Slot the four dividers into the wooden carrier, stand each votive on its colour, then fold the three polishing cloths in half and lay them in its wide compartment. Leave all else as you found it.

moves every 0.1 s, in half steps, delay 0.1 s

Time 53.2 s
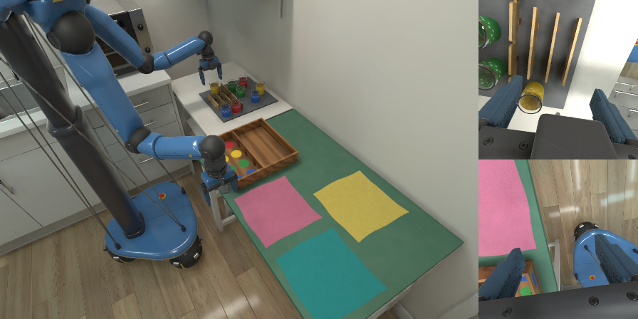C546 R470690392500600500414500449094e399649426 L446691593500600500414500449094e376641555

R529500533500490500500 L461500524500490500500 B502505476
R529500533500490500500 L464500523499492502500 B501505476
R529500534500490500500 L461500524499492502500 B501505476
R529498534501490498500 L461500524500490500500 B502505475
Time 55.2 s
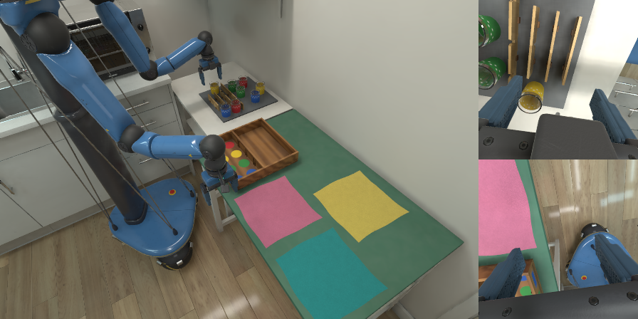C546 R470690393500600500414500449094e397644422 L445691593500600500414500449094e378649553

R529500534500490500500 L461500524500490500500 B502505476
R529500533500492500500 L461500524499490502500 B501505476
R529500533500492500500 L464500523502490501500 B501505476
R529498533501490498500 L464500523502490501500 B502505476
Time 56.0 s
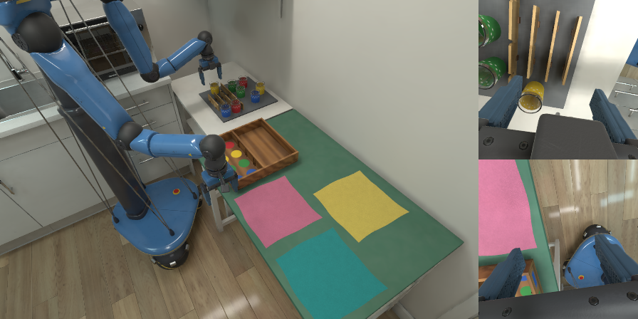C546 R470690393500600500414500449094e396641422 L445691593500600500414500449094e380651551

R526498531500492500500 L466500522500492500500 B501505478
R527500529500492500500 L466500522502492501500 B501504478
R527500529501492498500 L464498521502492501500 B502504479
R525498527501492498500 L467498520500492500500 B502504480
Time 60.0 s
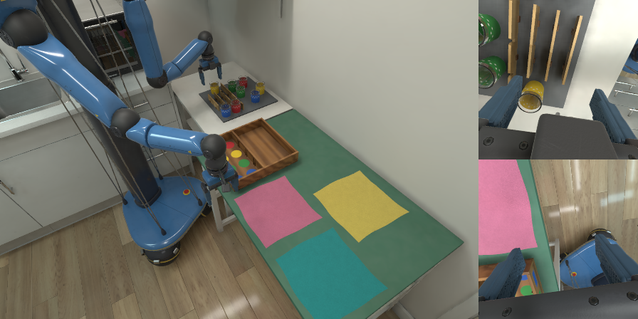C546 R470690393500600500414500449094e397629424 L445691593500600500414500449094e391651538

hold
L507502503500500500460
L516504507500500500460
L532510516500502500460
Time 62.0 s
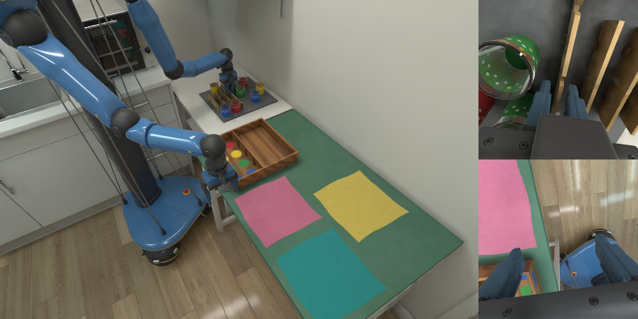C546 R470690393500600500414500449094e396629424 L468720605500600500413500451022e408649553

hold
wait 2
L500500500500500500478
hold
L498500499
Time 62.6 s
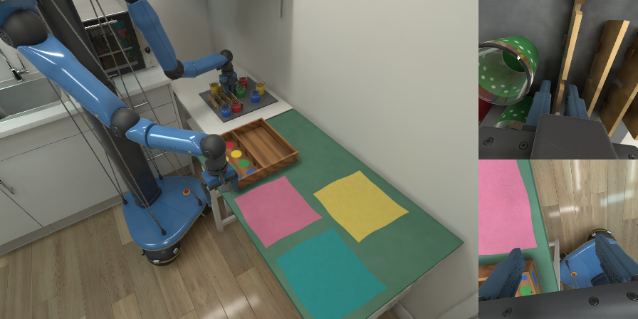C546 R470690393500600500414500449094e396629424 L468721605500600500413500451022e408649554

hold
hold
hold
hold
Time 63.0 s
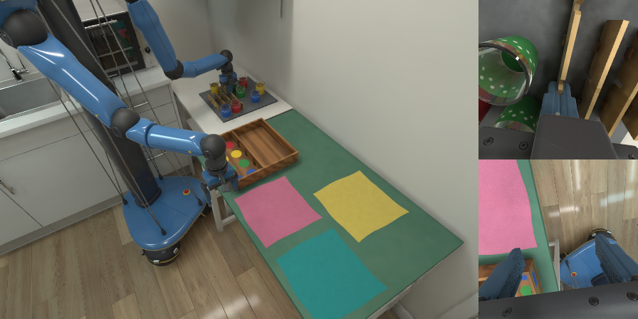C546 R470690393500600500414500449094e396629424 L467721605500600500413500451004e408650553

hold
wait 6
L500490500
L500480500
L500466500
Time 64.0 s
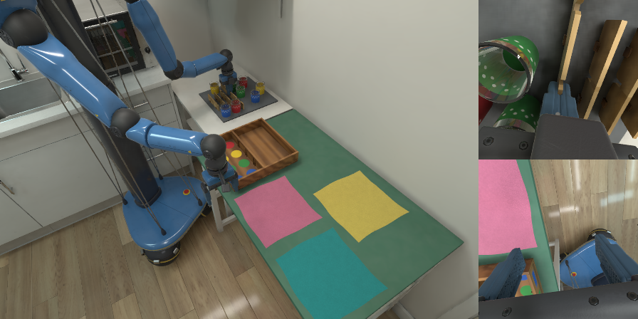C546 R470690393500600500414500449094e396629424 L467721605500600500413500451004e408650553

L500456500
L500450500
L498448499
L498448499
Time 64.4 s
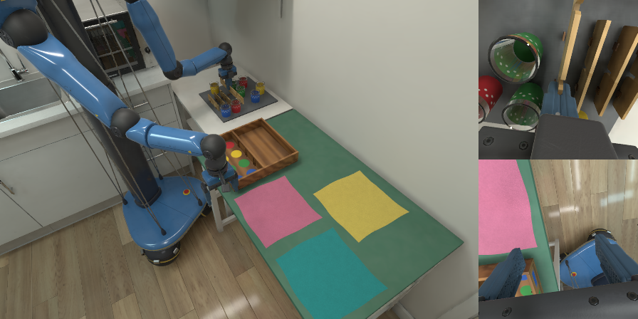C546 R470690393500600500414500449094e396629424 L468710605500600500413501451004e407650553

L500448500
L501450492
L501456478
L500472454
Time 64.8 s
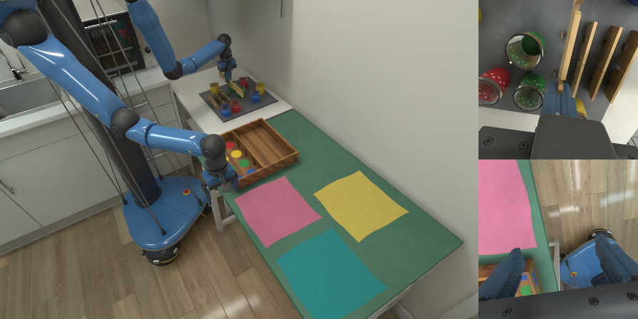C546 R470690393500600500414500449094e396629424 L468699604500600500413500451004e407650552

L501486433
L502494420
L503498414
L503500414
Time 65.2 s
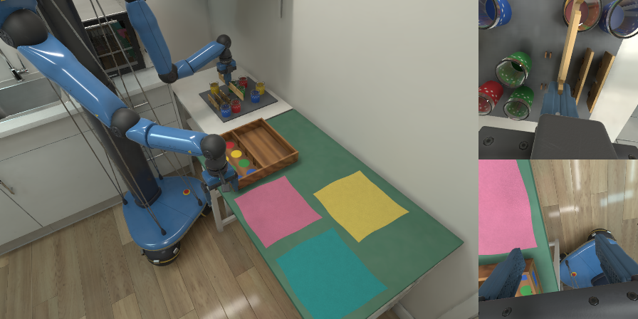C546 R470690393500600500414500449094e396629424 L468696591500600501413500451004e403651547

L503500414
L503500414
L501500413
L502500411
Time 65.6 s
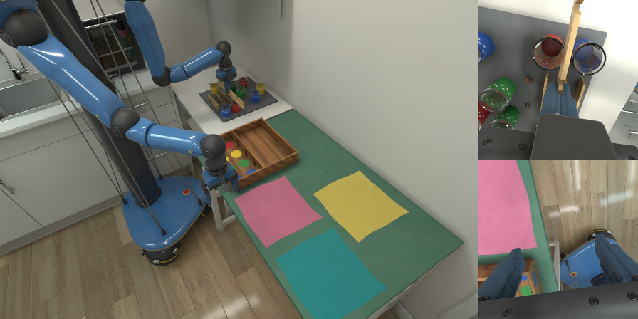C546 R470690393500600500414500448094e396629424 L469696569500600501413500451004e396651542

L504500412
L503500414
L503500414
L504500412
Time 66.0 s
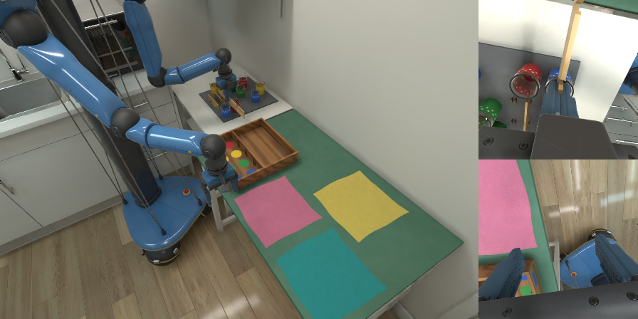C546 R470690393500600500414500449094e396629424 L470696550500600501413501451004e392651541

L504500412
L504500412
L504500412
L504500412
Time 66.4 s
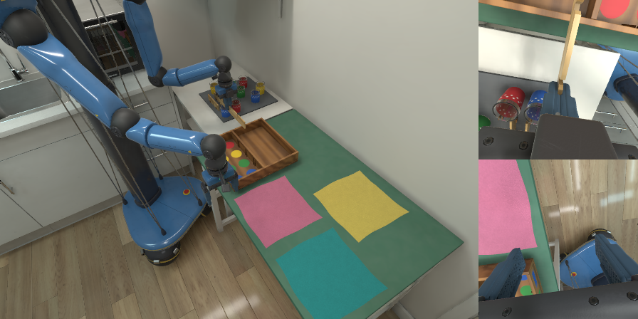C546 R470690393500600500414500448094e396629424 L470696531500600501413501451004e392652541

L504500412
L504500412
L504500412
L506498413
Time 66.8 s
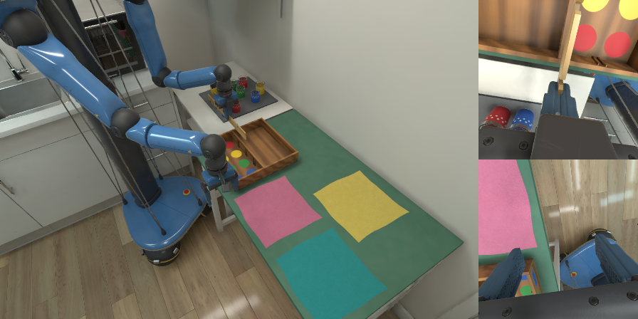C546 R470690393500600500414500449094e396629424 L471696511500600501413501451004e397651540

L506498413
L504500412
L504500412
L503498414
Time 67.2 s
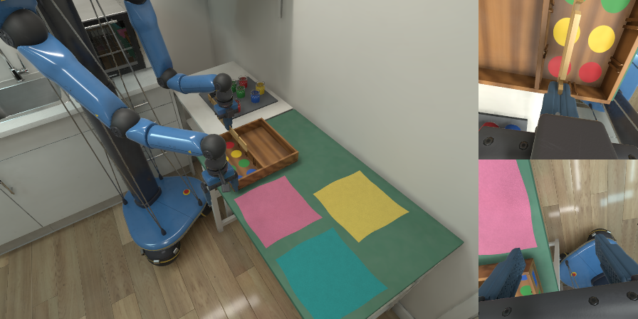C546 R470690393500600500414500449094e396629424 L472696492500600501413501451004e404651535

L503500418
L503508434
L501518452
L501528474
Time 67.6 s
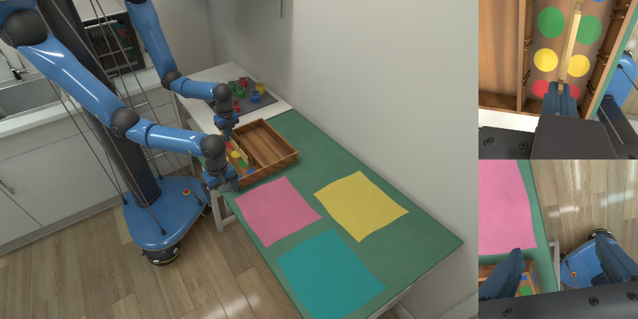C546 R470690393500600500414500449094e396629424 L473698476500600501413501451004e411649527

L500534489
L501530498
L500522500
hold
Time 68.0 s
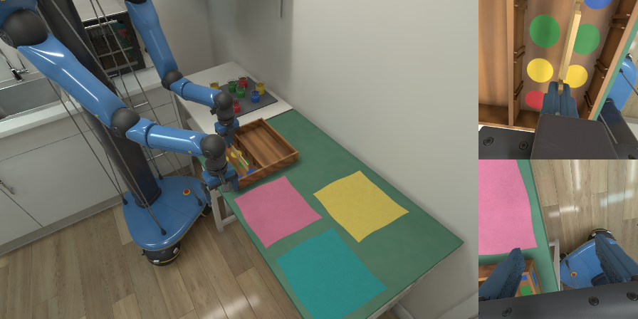C546 R470690393500600500414500448094e396629424 L473705473500600500413500451004e412648525

hold
hold
L499506502
L499512502
L500516500
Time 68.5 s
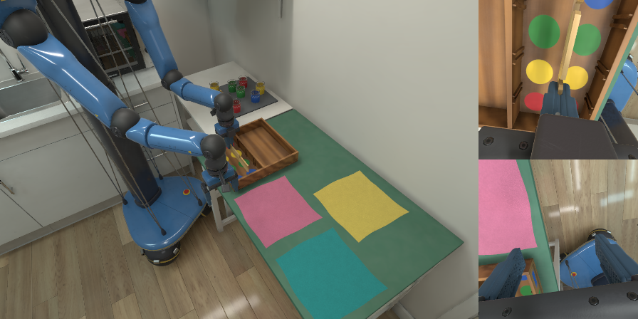C546 R470690393500600500414500449094e396629424 L473706473500600500413501451004e412648525

L498516499500498500500
L498516499
L500518500
L500516500
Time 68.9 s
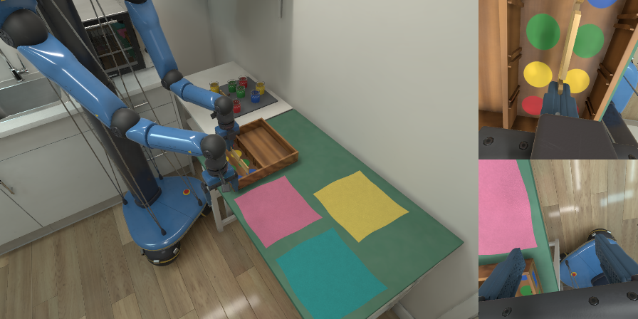C546 R470690393500600500414500449094e396629424 L473710473500600500413500450004e412648525

L500516500
L500516500
L500516500
L500516500
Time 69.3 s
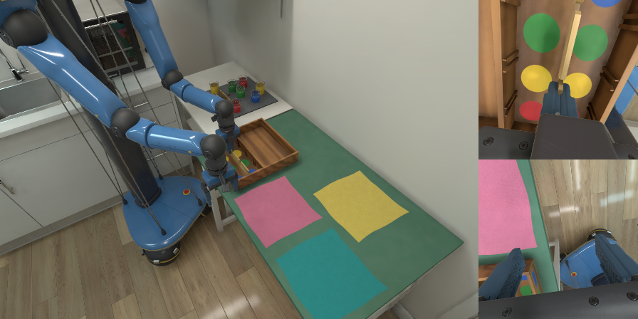C546 R470690393500600500414500449094e396629424 L473713473500600500413500450004e412648525

L500516500
L499518502
L500516500
L500514500
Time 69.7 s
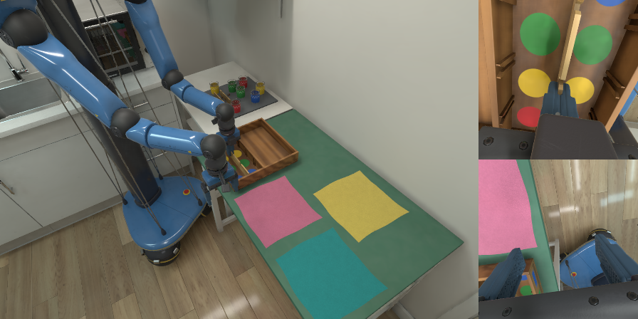C546 R470690393500600500414500449094e396629424 L473718473500600500413500450004e412648525

L500512500
hold
hold
hold
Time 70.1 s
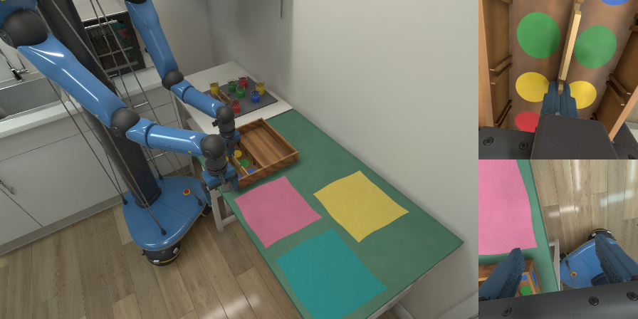C546 R470690393500600500414500449094e396629424 L473720473500600500413500450004e413648524

L500502500
L500504500
L500506500
hold
L499508502
hold
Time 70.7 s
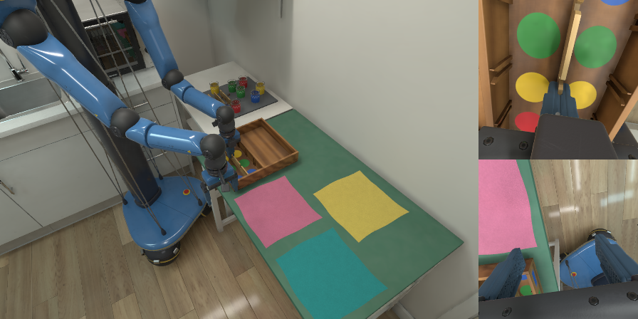C546 R470690393500600500414500449094e396629424 L473720473500600500413501450004e413648524

hold
L499506502
L499504502
L500502500
L500498500
L500496500
hold
L499496502
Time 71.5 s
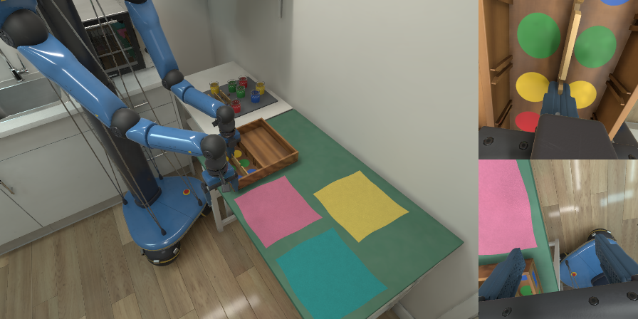C546 R470690393500600500414500449094e396629424 L473720473500600500413500450004e413648524

hold
hold
L500500500
hold
L500502500
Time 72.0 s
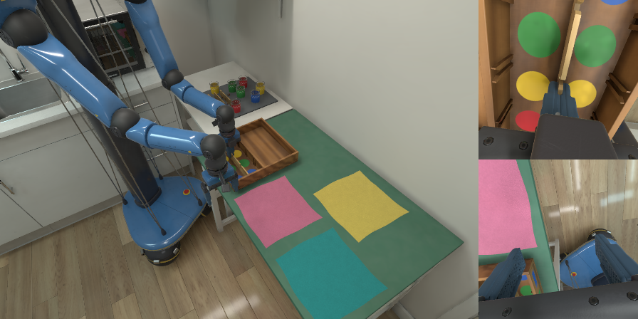C546 R470690393500600500414500449094e396629424 L473720473500600500413500450004e413648525

L500504500
L500504500
L500502500
hold
hold
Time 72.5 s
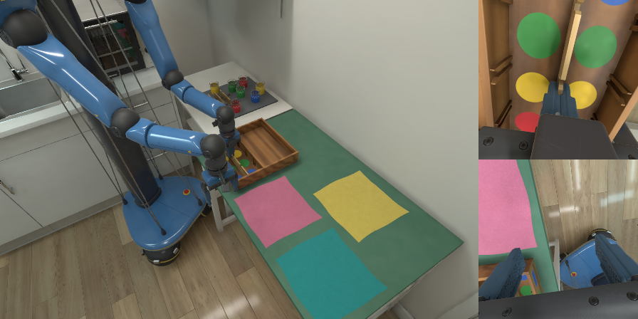C546 R470690393500600500414500449094e396629424 L473720473500600500413501450004e413648524

L500504500499500502518
hold
L499504502500500500500
hold
hold
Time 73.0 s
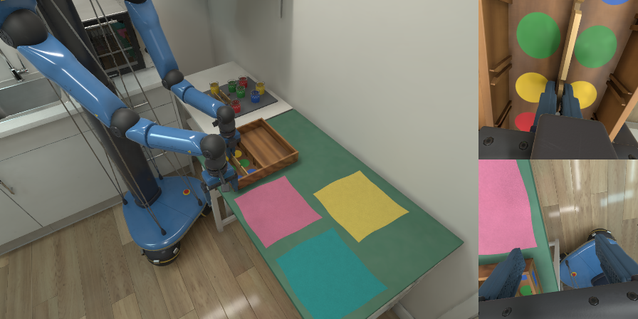C546 R470690393500600500414500448094e396629424 L473721473500600500413500450018e413648524

hold
L498498499
hold
hold
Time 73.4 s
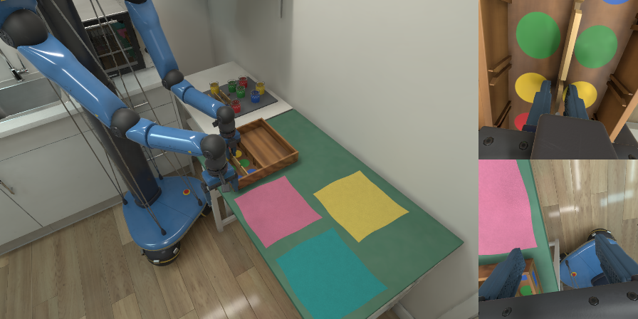C546 R470690393500600500414500449094e396629424 L473721473500600500413500450022e413648524

hold
L500492500
L500480500
L500464500
L499450502
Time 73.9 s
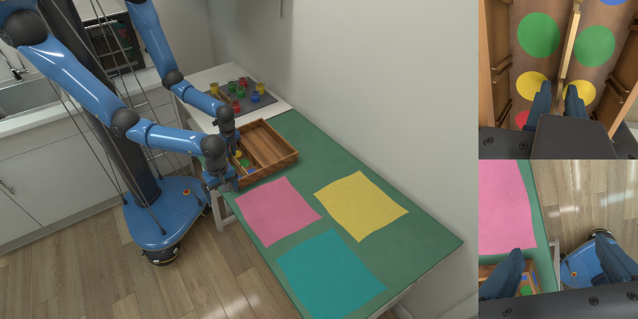C546 R470690393500600500414500449094e396629424 L473719473500600500413500450022e412648525

L498442504
L499440508
L494448528
L487460549
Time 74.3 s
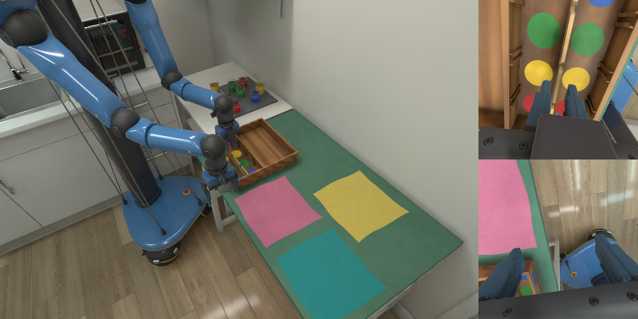C546 R470690393500600500414500449094e396629424 L473707474500600500413500450022e411648526

L482478571
L479492587
L479500593
L479502593
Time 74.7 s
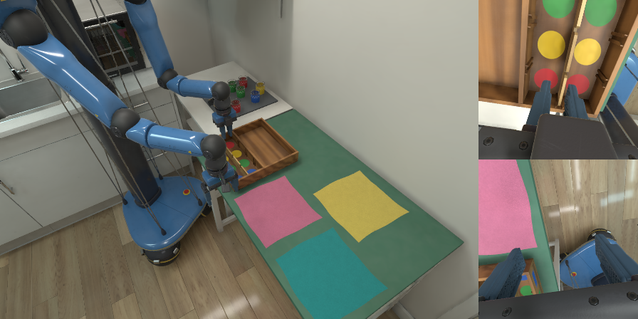C546 R470690393500600500414500448094e397629424 L469701489500600500413500450022e403651534

L479502593
L479500591
L479500591
L479500593
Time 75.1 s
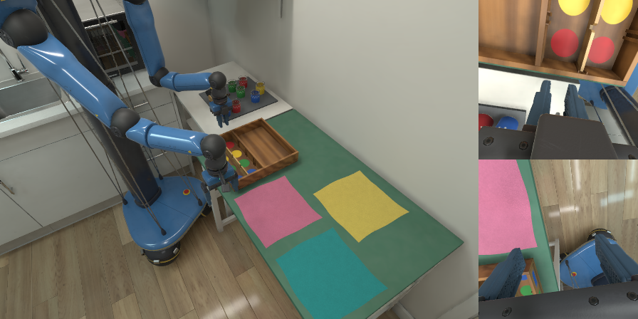C546 R470690393500600500414500449094e396629424 L464701509500600499413500450022e392651542

L479500593
L479500593
L479502593
L479502593
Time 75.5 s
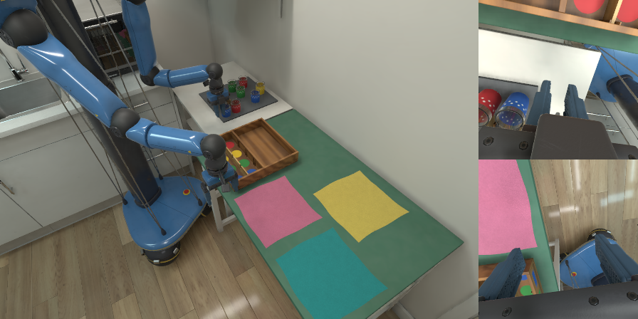C546 R470690393500600500414500449094e396629424 L460701527500600499413499450022e381651543

L483500578
L490500542
hold
hold
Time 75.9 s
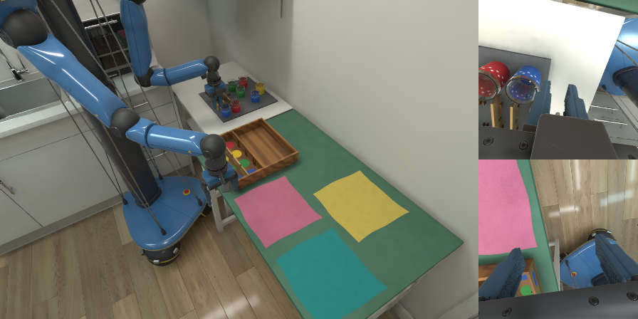C546 R470690393500600500414500449094e396629424 L456701545500600499413499450022e376650540

L502500501
hold
hold
L504500506
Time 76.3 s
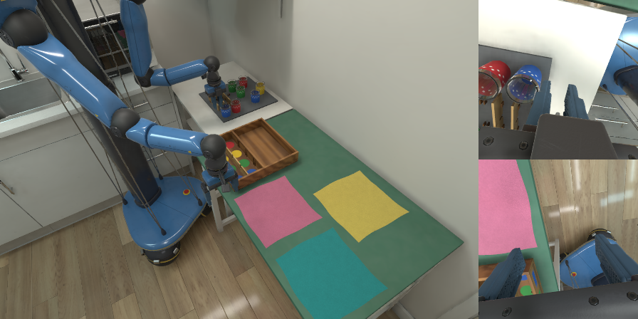C546 R470690393500600500414500449094e396629424 L456701545500600500413500450022e376650540

L511500514
L519500526
L529500539
L538498554
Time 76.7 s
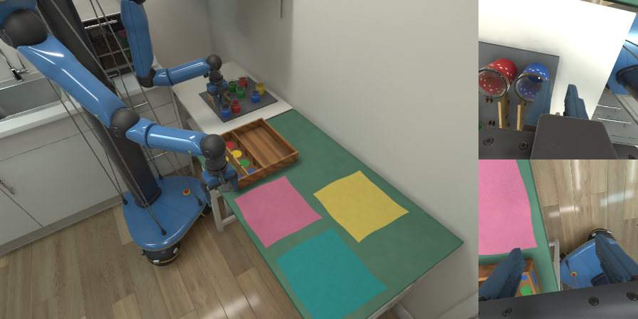C546 R470690393500600500414500449094e396629424 L459701550500600500413500450022e379650539

L539498565
L527498573
L506498577
L478500575501502498500
